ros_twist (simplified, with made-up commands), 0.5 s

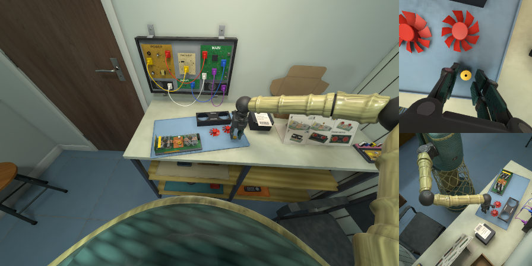R 734 -47 44, -1 0 -100, 25 -97 0, 36. Camera 127 21 681, 65 18 -74, 27 -96 0

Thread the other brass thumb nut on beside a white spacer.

twist: {linear: {x: 0.000, y: -0.001, z: -0.024}, angular: {x: 0.00, y: 0.00, z: 0.02}}
gripper: {position: 0.016}
